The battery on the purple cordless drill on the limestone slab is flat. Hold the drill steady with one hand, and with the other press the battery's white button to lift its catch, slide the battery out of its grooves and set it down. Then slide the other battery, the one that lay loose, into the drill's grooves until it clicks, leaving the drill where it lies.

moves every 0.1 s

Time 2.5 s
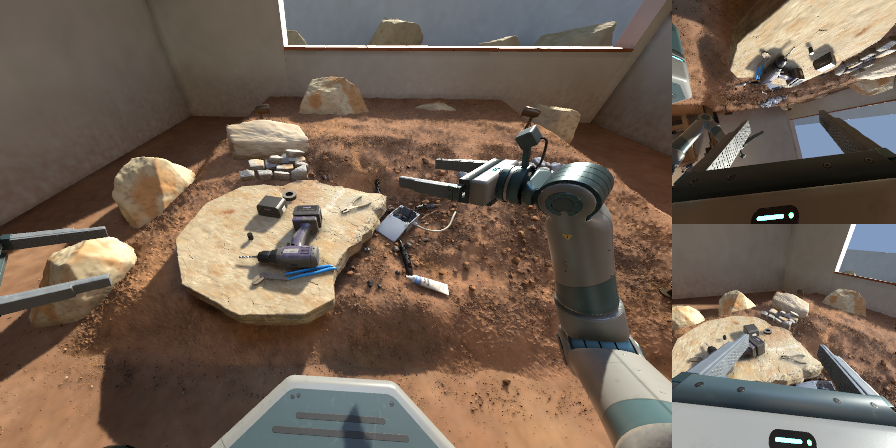C542 R549569372441530575578499562128e624618288 L385587320573532560440490579128e356621219

R500499499500500500493 L500499500
R497502499500499499500 L502500502501501501500
R491506499499497498479 L506501505502502503500
R481515500498493495500 L513504511504505507500
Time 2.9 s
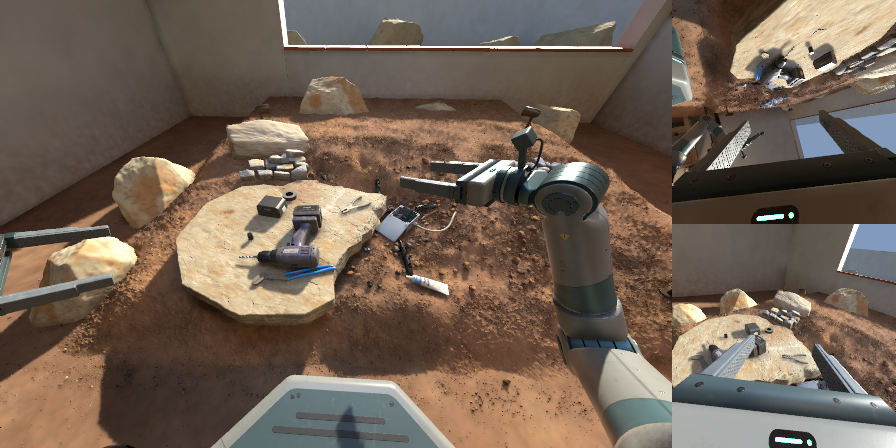C542 R547571372440531574577498564107e624618288 L386587321574533559441488580128e356621220

R470525499497488492497 L520506517506508511500
R461533499495485490500 L525508523507511514500
R457537498495483489500 L527509526508512516500
R455537498495482488500 L528510527509512517500
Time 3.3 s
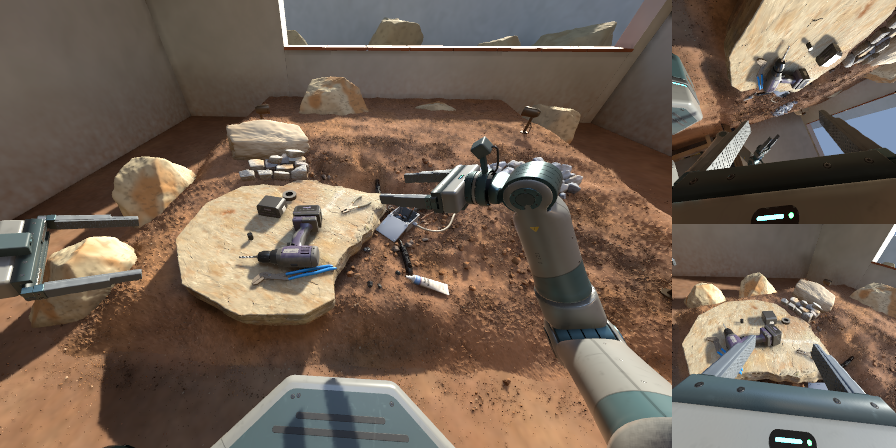C542 R533582371432542560564493577104e620618293 L395591329575541552456472585128e352617227

R455538497495482488500 L529510527509512517500
R455538497495482488500 L529510528509512517500
R455539497494482488500 L529510528509513517500
R456538498494482488500 L528510528509513517500
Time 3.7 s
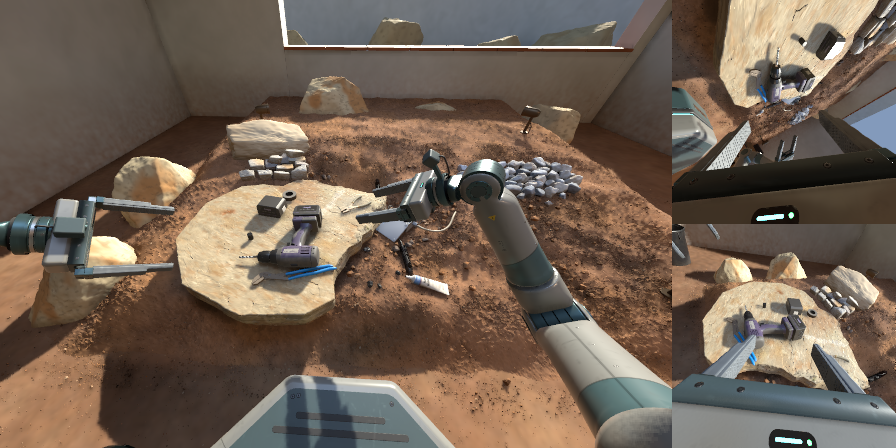C542 R517596370428556541544490589104e613616300 L405595339573551545477456587128e347609238

R456538497494482488500e467495526 L528510528509512517500
R457538497495482488500e465495525 L528510528509512517500e492472538
R457538497495483488500e463494525 L527510528510512517500e496476541
R460540498496484488500e464495522 L527509529510512517500e501482544
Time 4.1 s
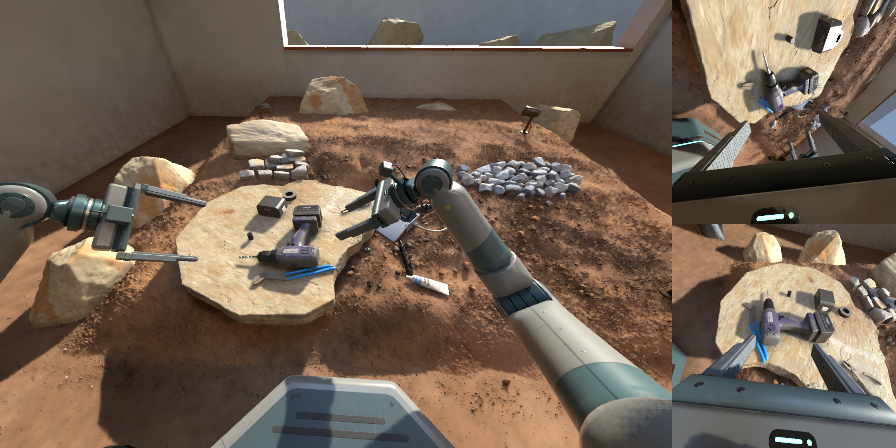C542 R501611370431569521522491597104e601614309 L415599350568562540501445583128e343599251

R462542498496485489500 L527509529510512517500e508490548
R466546498497487491500 L527509529509512517500
R470549499497490493500 L528510530509512517500
R477544499498493495500 L528509530509513517500
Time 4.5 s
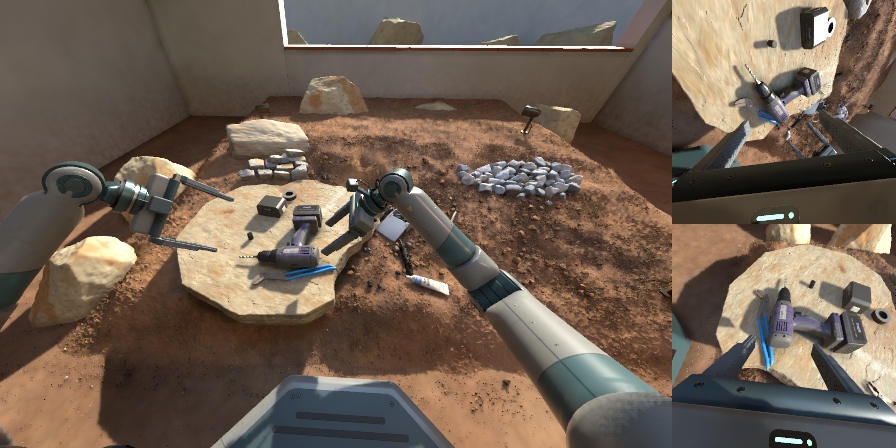C542 R489627369437577508505494600104e589614314 L424603360559571537526439575128e347596269

R483533499499496497500 L528509530509513517500
R490519500500498498500 L527509529509512517500
R495508500500499499500 L527509529510512517500
L527509530510512517500
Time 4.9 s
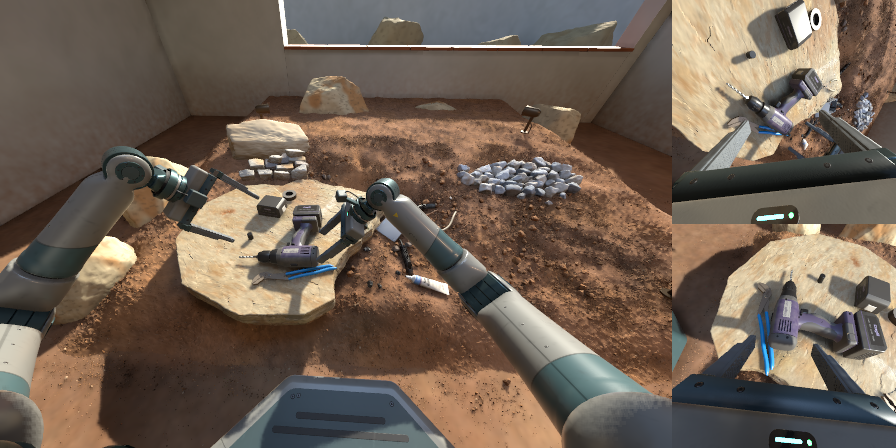C543 R486634369438579505502495600104e585616314 L433607371550579536550440562128e357598286

L527509530509512517500
L527508530509512517500
L527508530509513517500
L526508530509513517500
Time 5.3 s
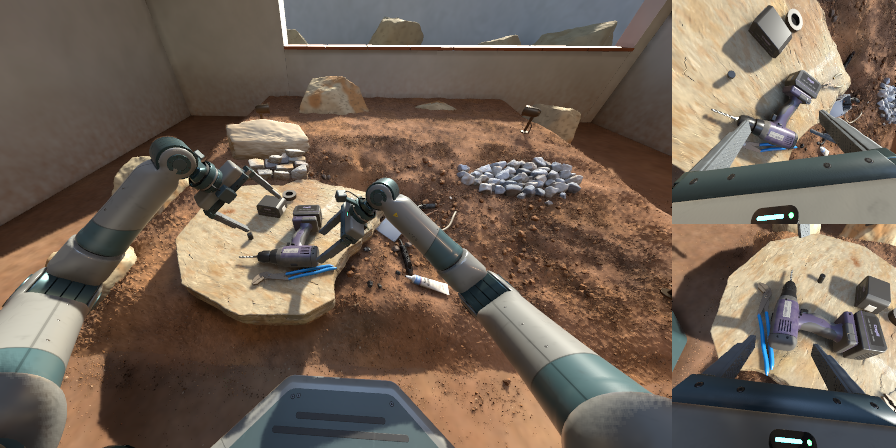C543 R485634369438579505502495600104e585616314 L443610382538584538571447547128e367597301

L526509531509512517500
L526508531510512517500
L527508531510512517500
L527508530510513517500
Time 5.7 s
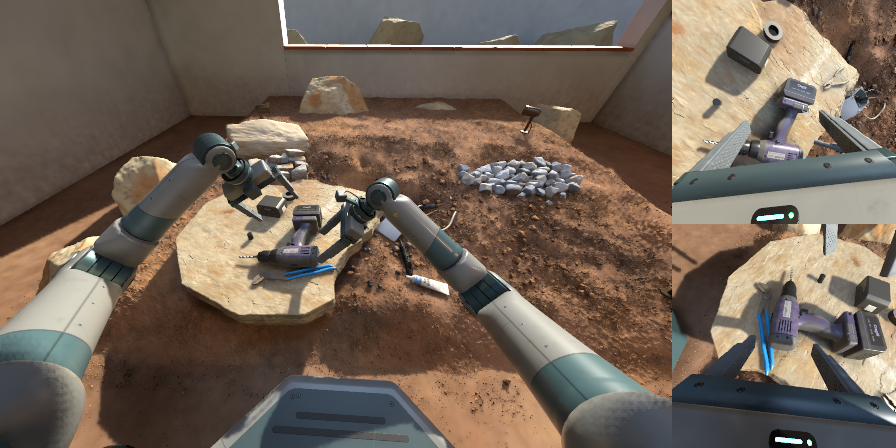C543 R485634369438579505502495600104e585616314 L452614393526587542587459529128e379596312

L527508531509512517500
L526511531509512517500
L526516530509512517500
L525522529509512516500
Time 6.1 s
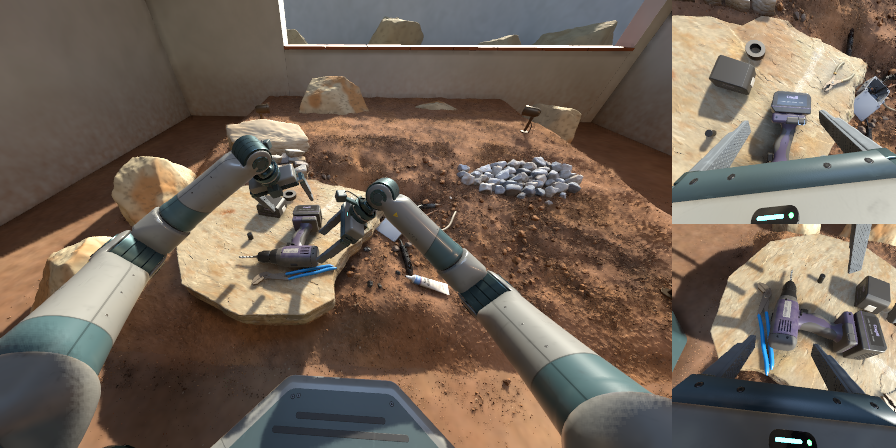C542 R489630369438579506503495600104e588612314 L465615405515587547597477511128e393589323

L524527528509512516500
L520527523508510513500
L515522517506508510500
L509513510504505506500
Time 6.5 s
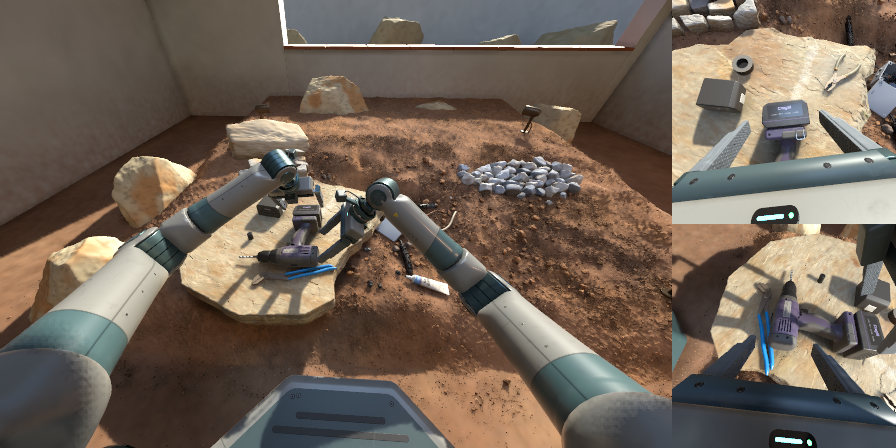C542 R489630369438579506503495600104e588612314 L471624413508585553600492498128e402591326

hold
L501501501
hold
hold
hold
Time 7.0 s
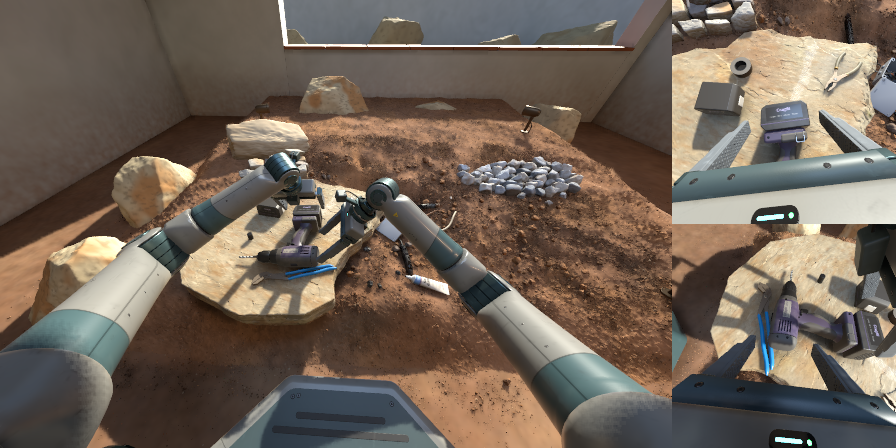C542 R489630369438579506503495600104e588612314 L472625414507584554600494496128e403591327

hold
hold
L500498499
R501498499
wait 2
R500499500
hold
R499500500
R496505500 L501502501
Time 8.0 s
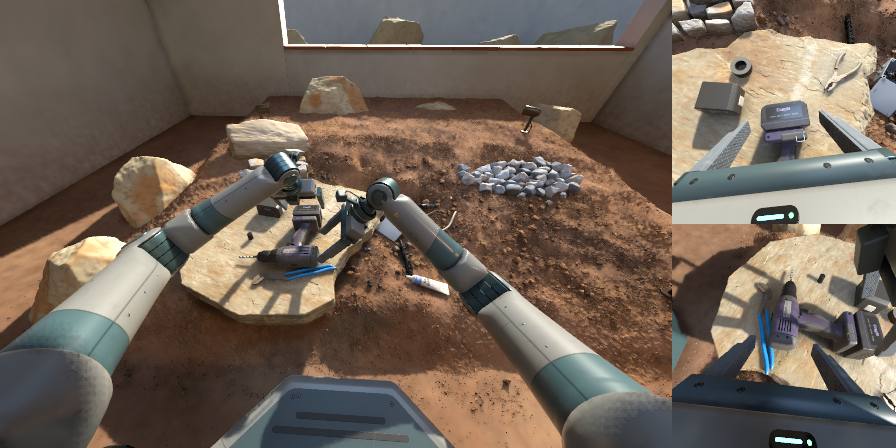C542 R489630369438579506503495600104e588612314 L472625414507584554600494496128e403591327

R491512500 L503507502
R484523500 L504516505
R479531501 L504523508501500500500
R478532501 L503529510
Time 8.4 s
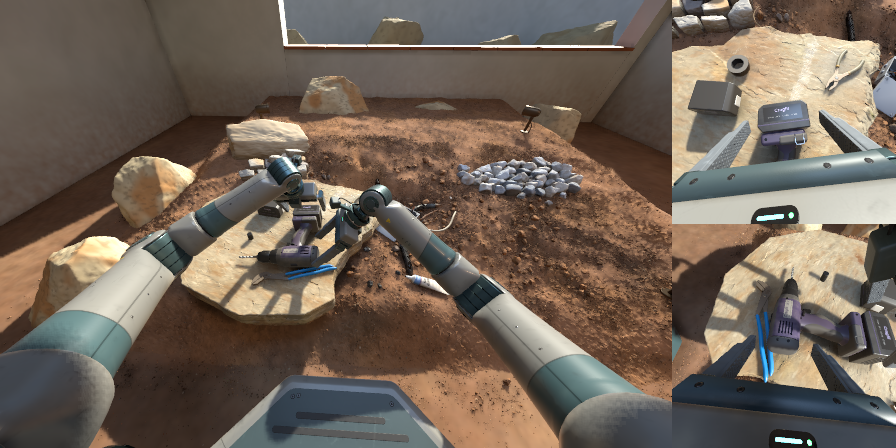C542 R484637370438579505503495600104e584615313 L473630416507584554600494496128e405593326

R482527501e483514493 L503531511
R488516500 L502532511
R494508500501500500460 L502530511
R497502500501500500460 L502525509
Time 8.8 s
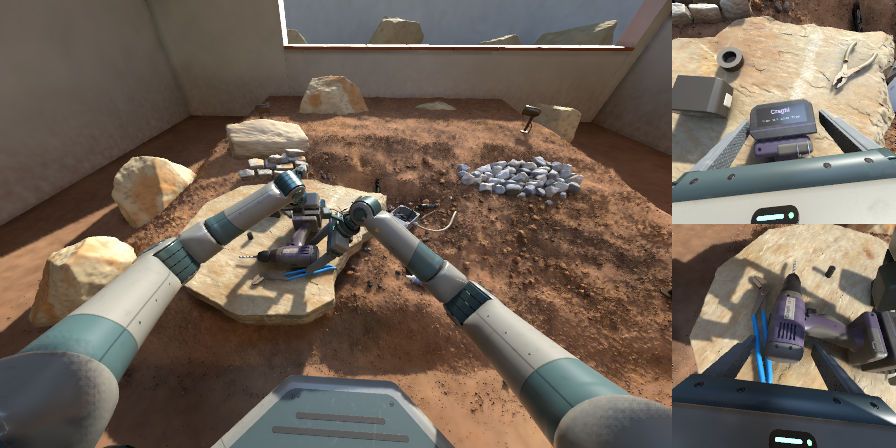C542 R479645370438579506503495600092e580618311 L474641420507584554600493496128e408598325

R499500500501500500460 L501519507
R500499500500500500460 L500511504
R500499500500500500490 L500504502
R500499500500500500490
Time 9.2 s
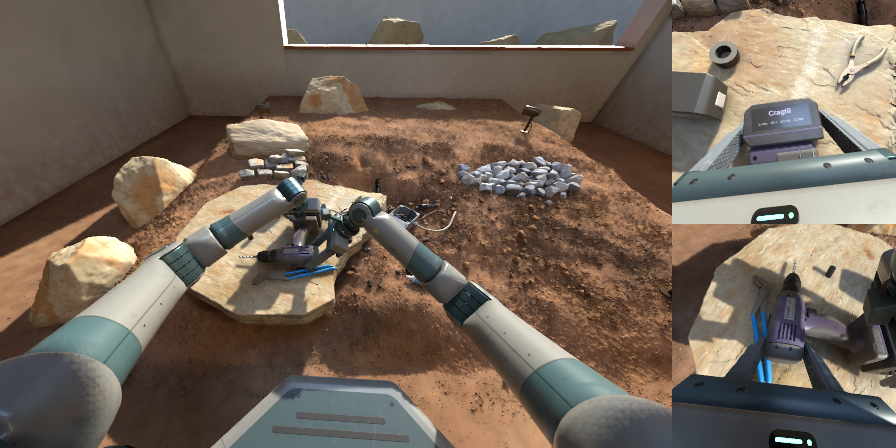C542 R479645370438579506503495600067e580618311 L474647422507584554600493496128e410600325

R500499500500500500490
L500499500500500500460
L500499500500500500460
L500499500500500500460
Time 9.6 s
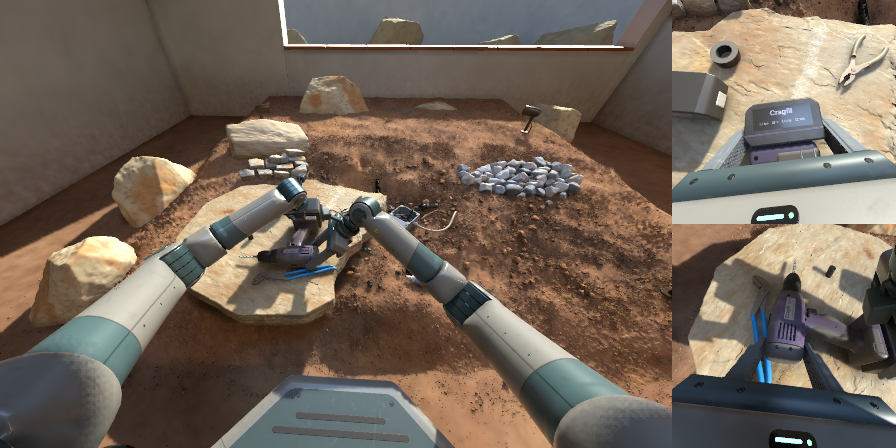C542 R479645370438579506503495600067e580618311 L474647422507584554600494497106e410600325

L502498500500500500490
L502498500500500500490
L502498500500500500490
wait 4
L502498502
R499498499501500500500 L502497505e503496503
L502496511501500499500e506494505
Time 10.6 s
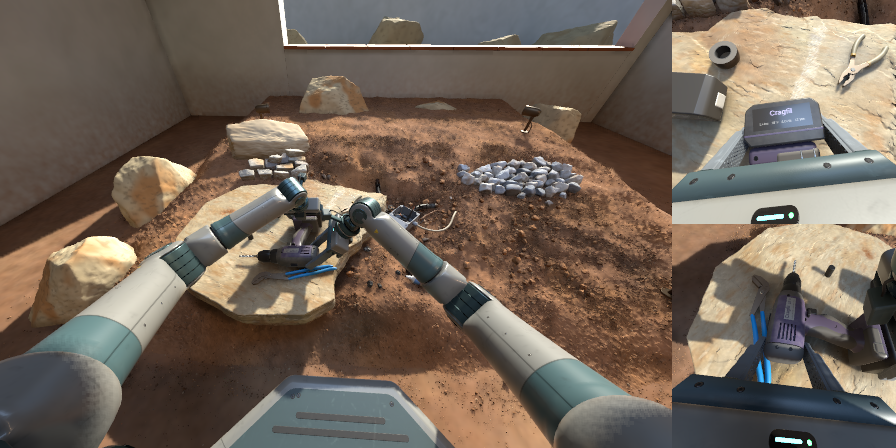C542 R479645370438579507504494600067e580618311 L474647422508584554600494496106e410600325

R499498499502500500500 L501495516
L500494521
L499493524
L499493521502498500500
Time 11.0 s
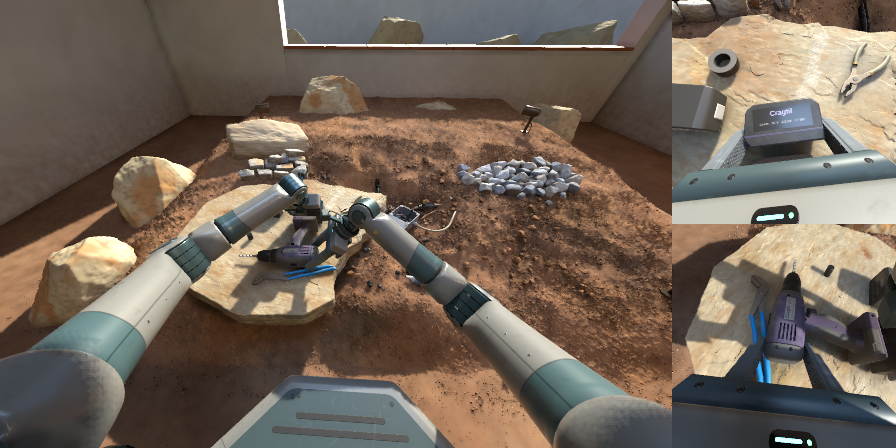C542 R479645370439579508504493600067e580619311 L474647428508584554600493496106e413598327

L501493512
L501493506502500500500
hold
L499494500
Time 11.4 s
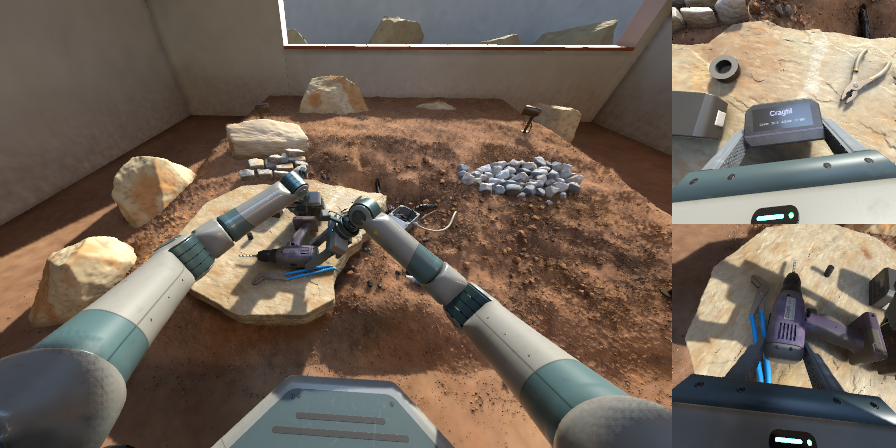C542 R479645370439579508504493600067e580619310 L474646430508583555600493496106e415597328

hold
hold
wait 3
L501496500
hold
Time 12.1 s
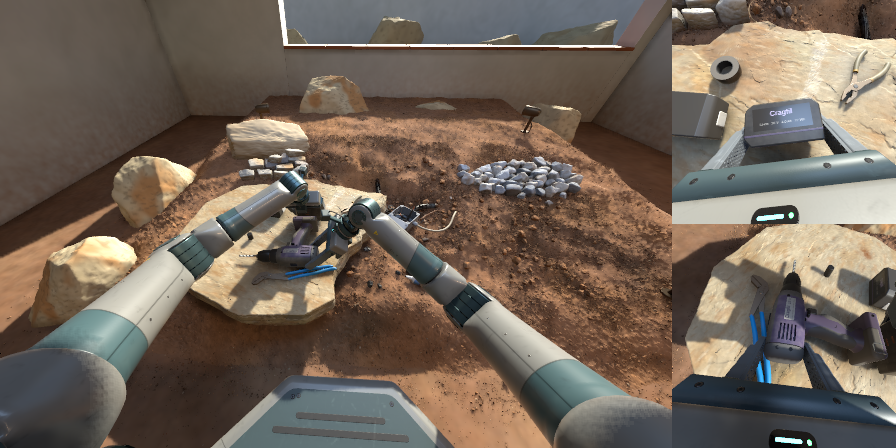C542 R479645370439579508504493600067e580619310 L474645431508583555600493496106e415597328

hold
hold
L500493499500499500500
L498487499500498500500
L492477499500495500500
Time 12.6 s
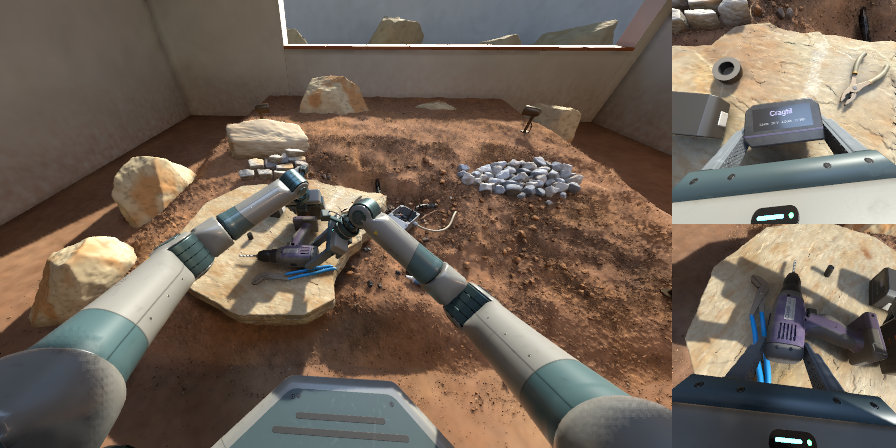C542 R479645370439579508504493600067e580619310 L474643430507583555600493498106e415596328

L484468499500492500500
L472461499499490501500
L463459499498489501500
L453465498498489501500e478481501
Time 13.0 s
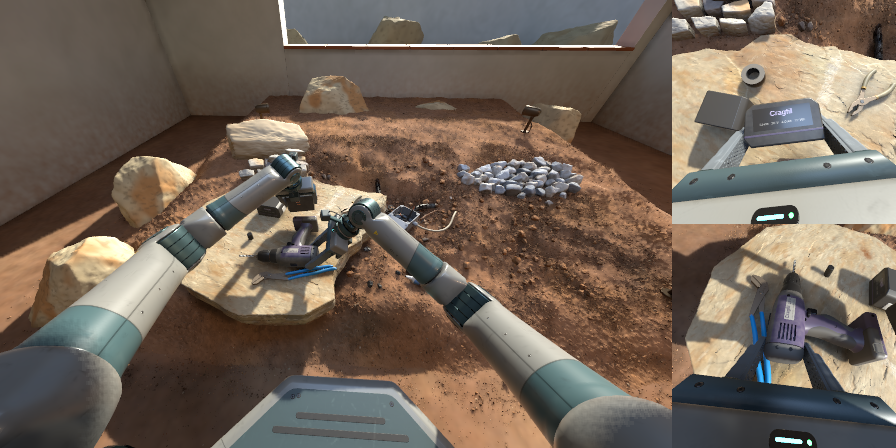C542 R479645370439579508504493600067e580619311 L466633430501584555599494508106e412591329

L446474498499489501500
L440485498499489501500
L437492498499489501500
L435496498499490501500
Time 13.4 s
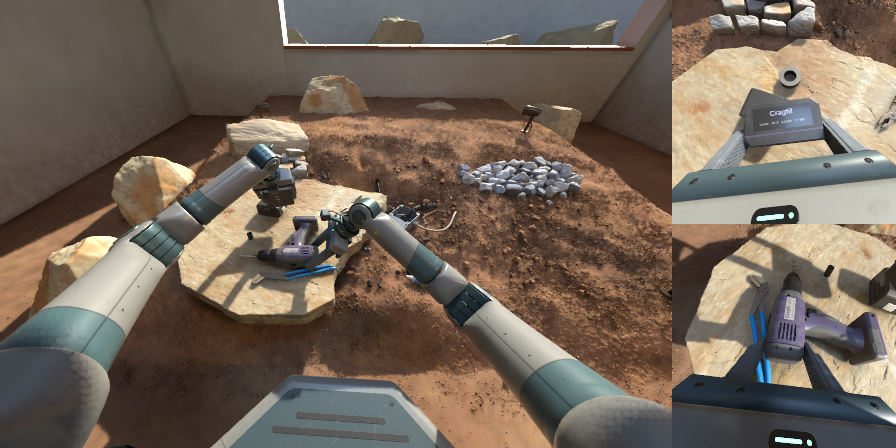C543 R475649369439579507503493600067e577623311 L439631429491585552597495524106e398591326

L435497497499490501500
L435498497498490501500e474494489
L436497497498489501500e476493489
L436497498499489501500e478493490
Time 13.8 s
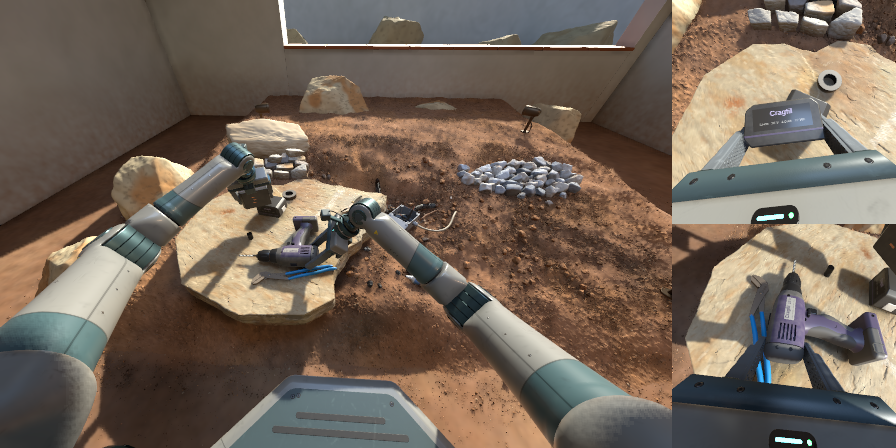C543 R475649369439579507503493600067e577623310 L416631428484586549593497536106e389589321

L436498498499490501500e480494490
L437502498499490501500e483496491
L441508497499489501500e486498492
L447519497499487501500
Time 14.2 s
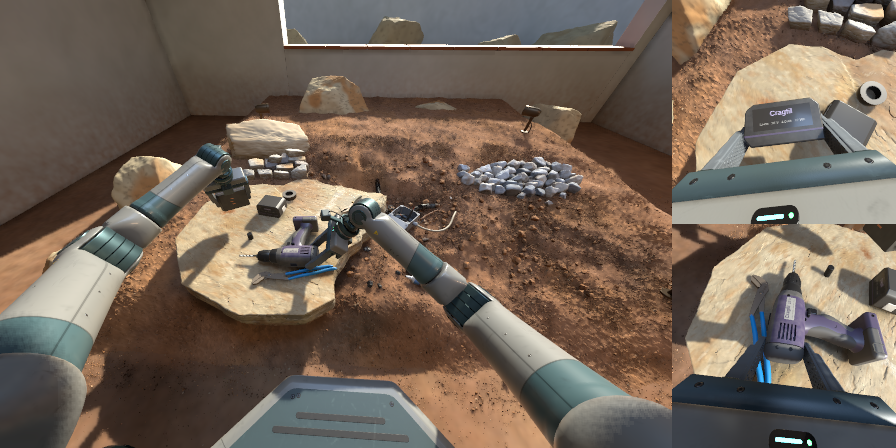C543 R476649369439579507503493600067e577623310 L396633427479587545589498546106e382588318

L453530497499487501500
L461536497498488501500
L469535498499489501500
L480528498499492501500
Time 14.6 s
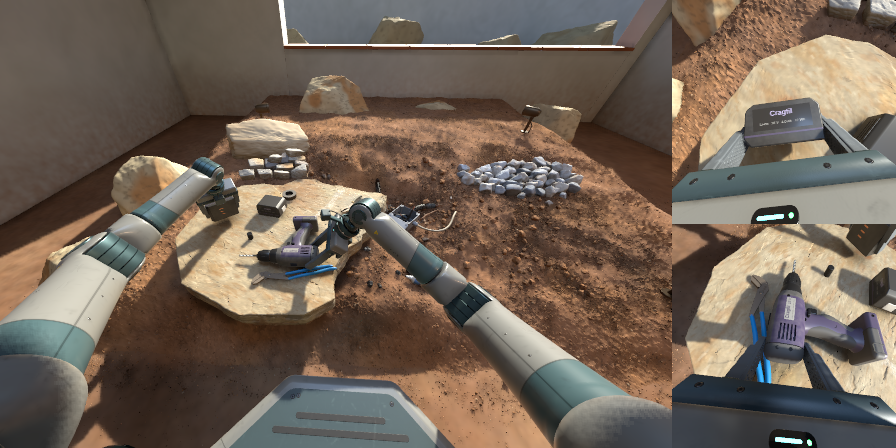C543 R476649369439579507503493600067e577623310 L380647426471588539580500560106e382591317

L489519498
L497509499
L500504500501500501522
hold
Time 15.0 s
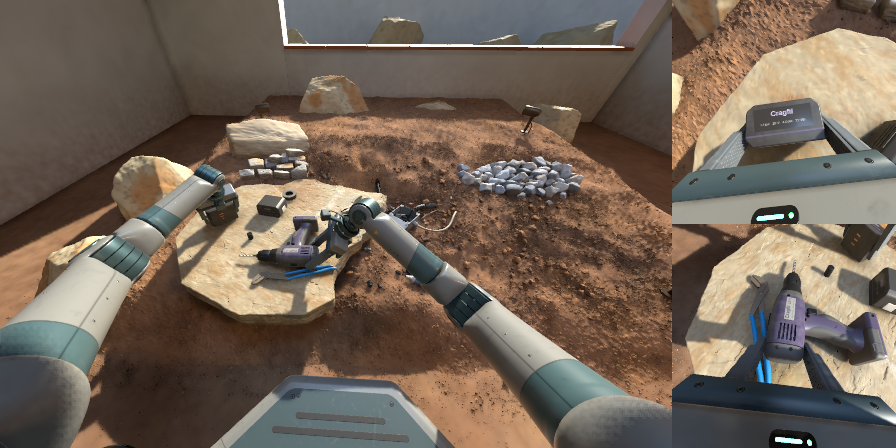C543 R476649369439579507503493600067e577623311 L378652426470587538578500562126e383593316

hold
hold
hold
hold
hold
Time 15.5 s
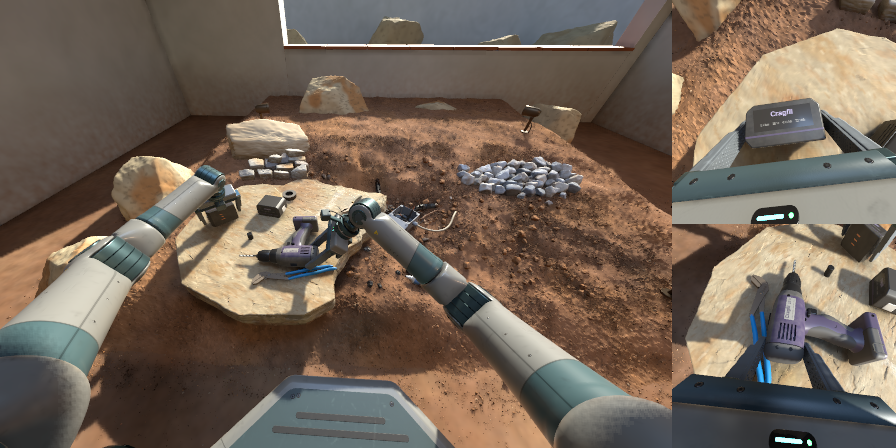C543 R476649369439579507503493600067e577623311 L378652426469587539578500562128e383593316

L501493498
L503485496
L505471493
L508461490
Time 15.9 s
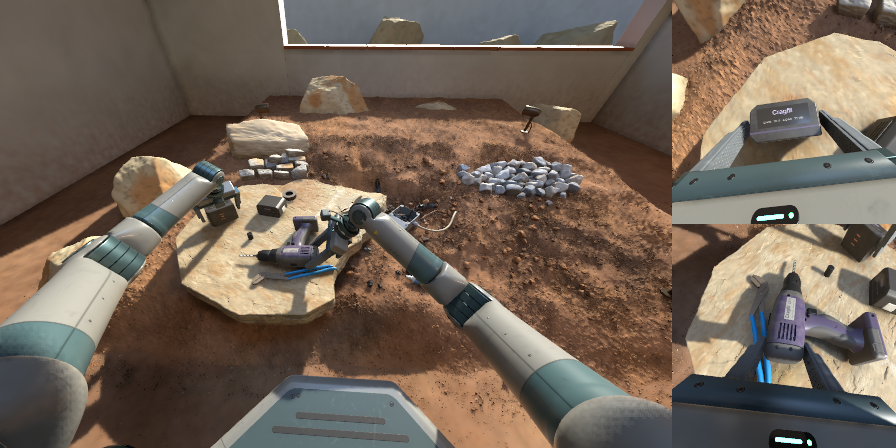C543 R476649369439579507503493600067e577623311 L379648425469587539578500562128e382592316

L510456489500499499500e490484500
L510457490500497498500
L512467493500492495500
L514480497501488492500
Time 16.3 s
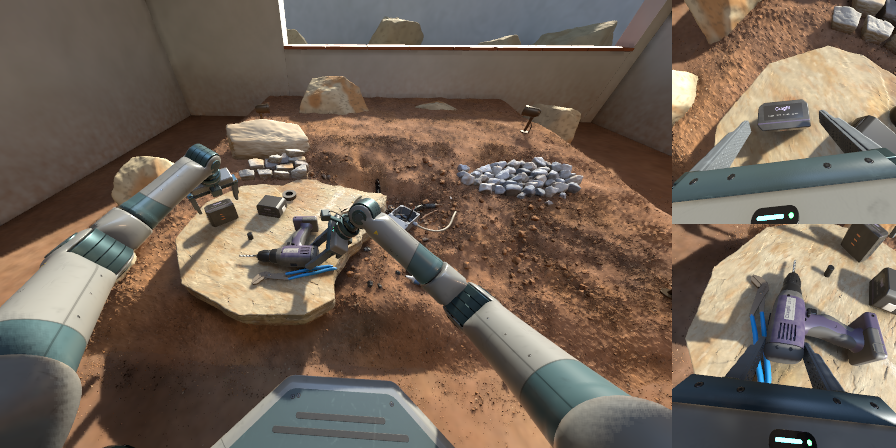C543 R475649369439579507503493600067e577623311 L383633422470588537575497566128e379587316

L515491500502484490500
L516497502502482489500
L516500503502480488500
L516501503503480488500
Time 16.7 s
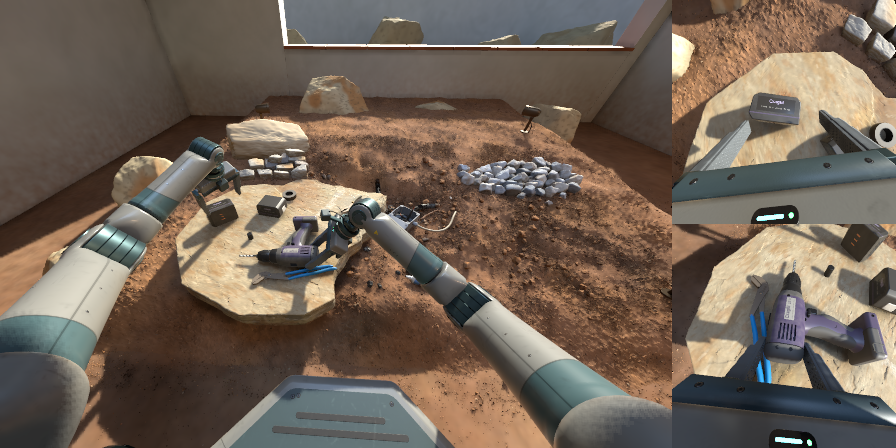C543 R476649369439579507503493600067e577623311 L389632422475591533557486581128e383587319

L517501503503480488500
L516501503503480488500
L517500504503480488500
L516501504503480488500
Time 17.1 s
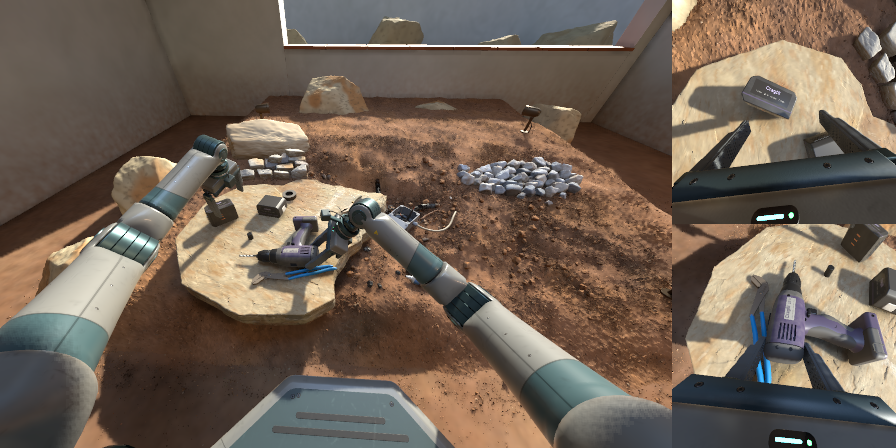C543 R476649369439579507503493600067e577623311 L393633424480593531535477591128e388589322

L517501504503481488500
L515501504503481488500
L516500504503481488500
L516500504503480488500e510501505
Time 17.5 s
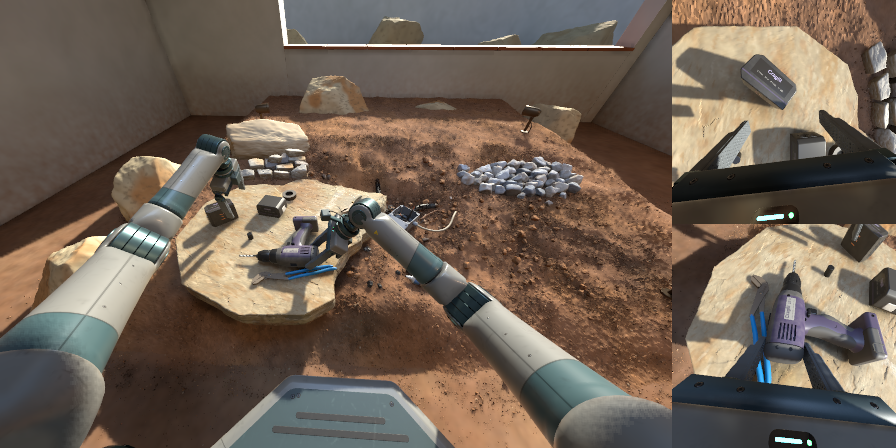C543 R475649369439579507503493600067e577623311 L399634425487594531509470595128e393590323

L517500504502480488500e510500504
L517499504503480488500e510503504
L517499504503481488500
L516500504503481488500
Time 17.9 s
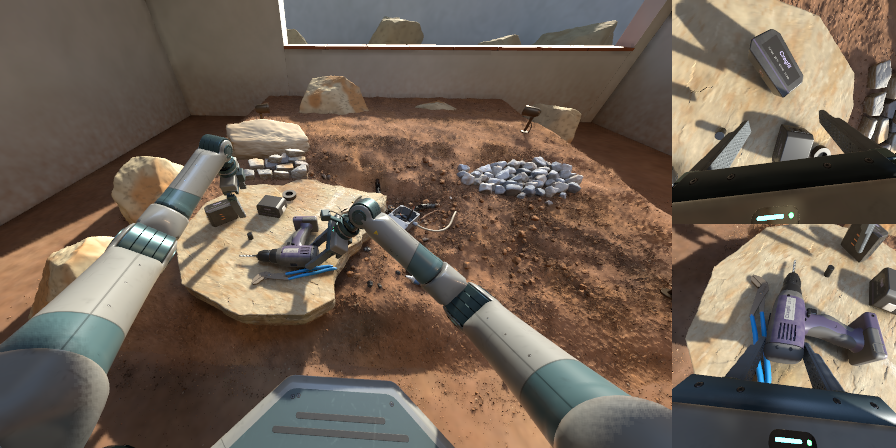C543 R475649369439579507503493600067e577623311 L406635427494595532477468592128e396591325

L516500505503481488500
L516500505503480488500
L516501505503480488500
L517500505503480488500
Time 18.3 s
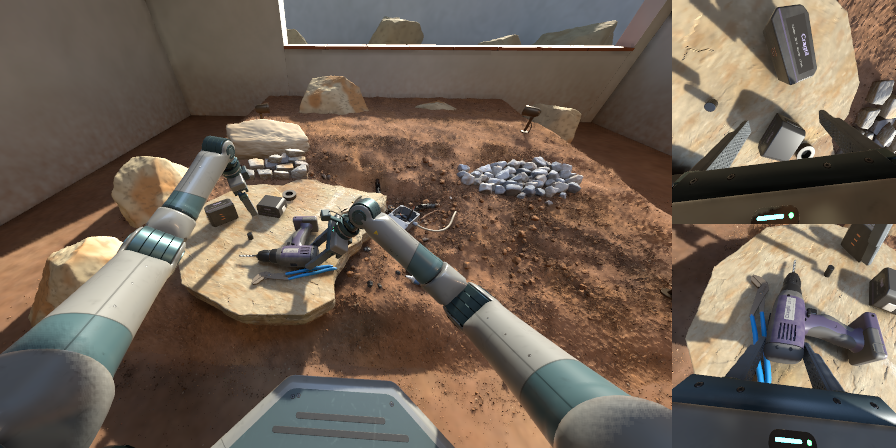C543 R475649369439579507503493600067e577623311 L411635429500594534451470582128e399594325

L516500505503480487500
L516499505503480487500
L516500505503481488500
L516500505503481488500
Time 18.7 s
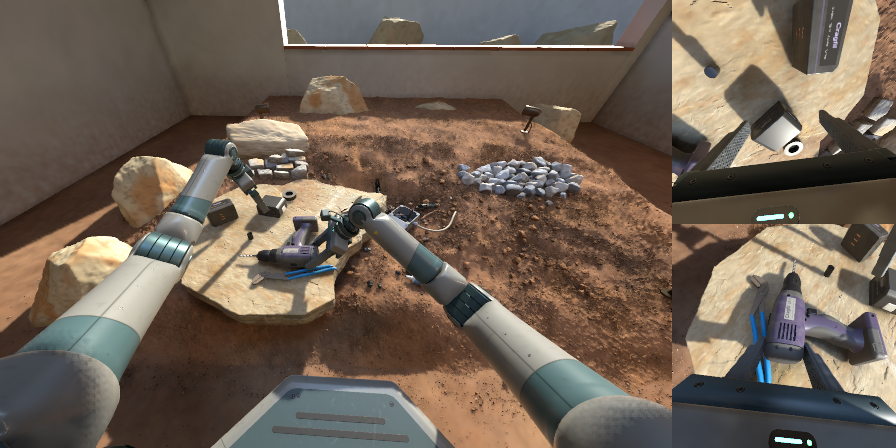C543 R475649369439579507503493600067e577623311 L417636431506592538428477566128e403598325

L515499505503481488500
L516499505502480488500
L516500505502480488500
L516499506503480488500
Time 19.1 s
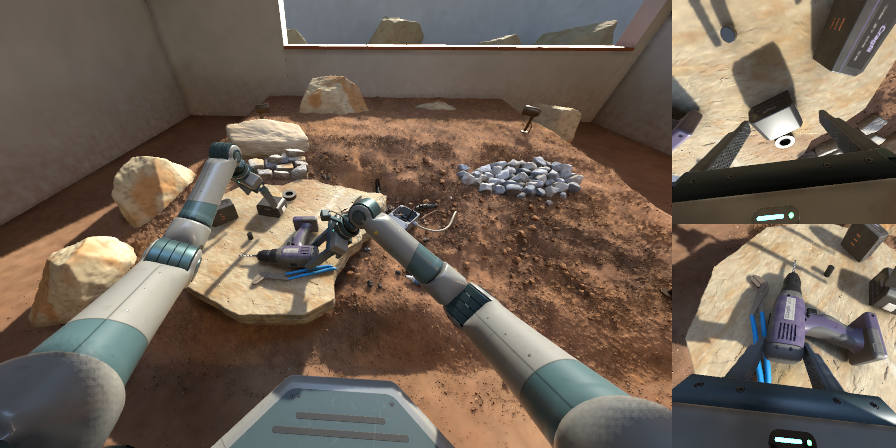C543 R475649369439579507503493600067e577623311 L422636433510590543412488546128e406601325

L515499505503481488500e518516498
L514499505503482489500e523518497
L511499504502486491500e523514499
L508500502502490494500e518511499
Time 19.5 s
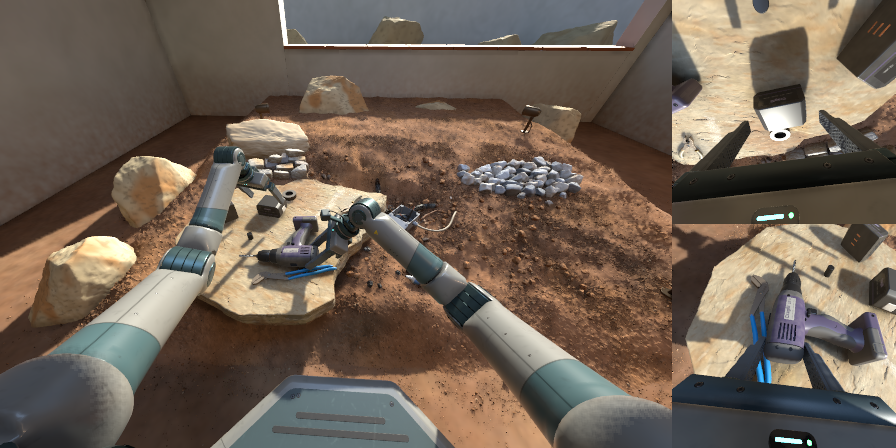C543 R475649369439579507503493600067e577623311 L426636435512587547404498528128e413607324

Le511506500
hold
L501499500500499500500
hold
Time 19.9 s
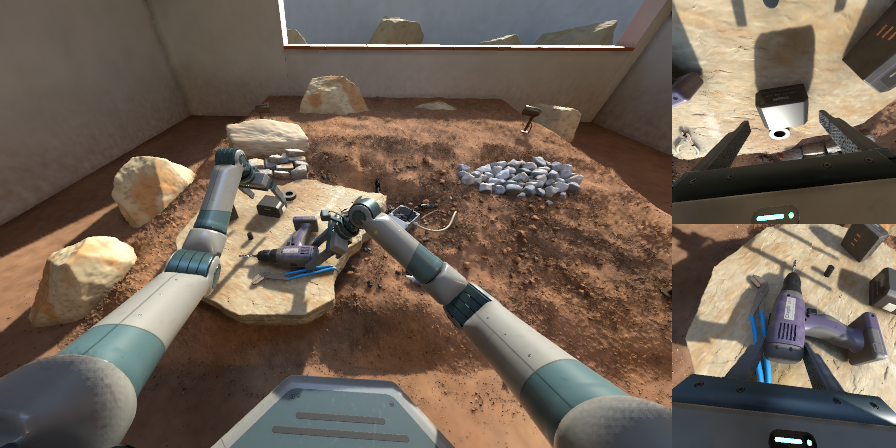C543 R475649369439579507503493600067e577623311 L427637435512587549403500523128e416609324

hold
L500501501
L501506502e508502501
L502515505e515504501
L503522508e520505502
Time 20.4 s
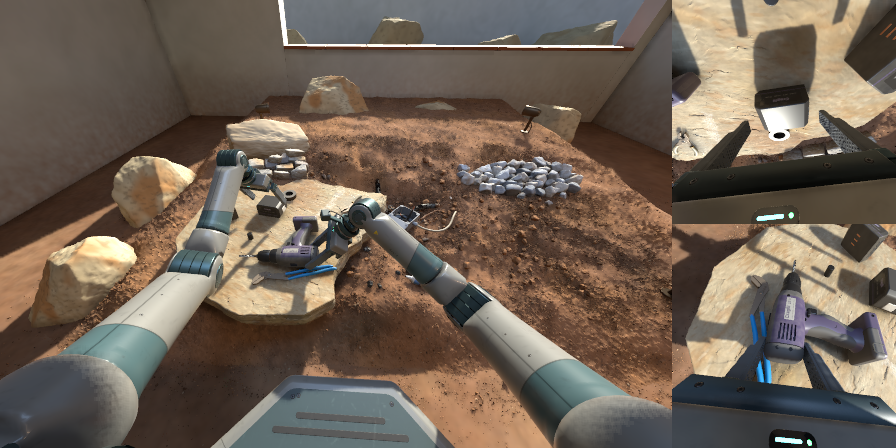C543 R475649369439579507503493600067e577623311 L428639436512587549403501523128e418609324

L504528510e522504502
L504529510e522502502
L504525508e520501502
L503519506
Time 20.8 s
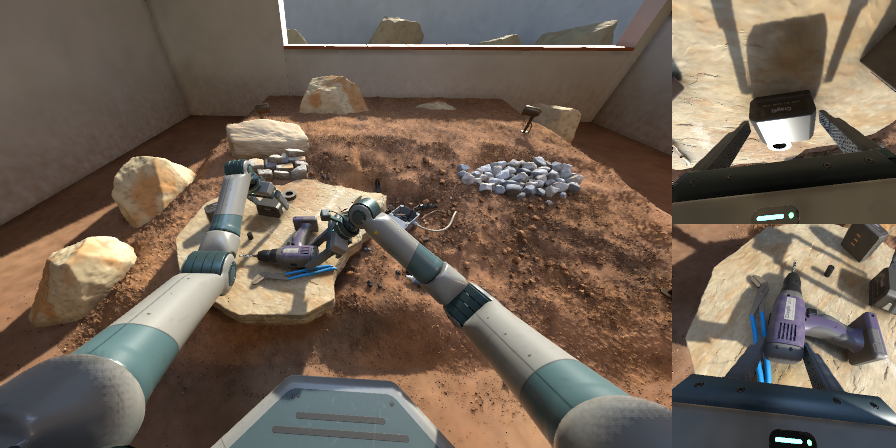C543 R475649369439579507503494600067e577623311 L429648440512587548403501523128e425610325

L502511504
L501505502
hold
hold
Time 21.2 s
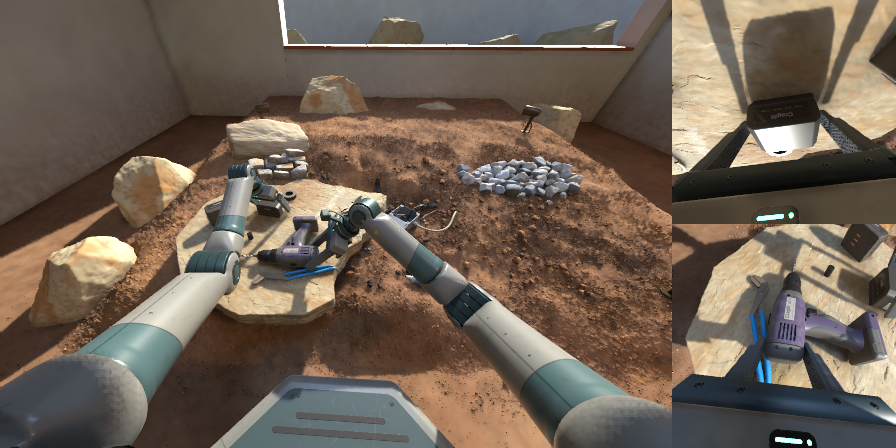C542 R479645370439579508504493600067e580619311 L433649442512587548403501524128e430606326

L500499499500500501460
L500498500500500501460
L500498500500500500460
L500498500500500500490
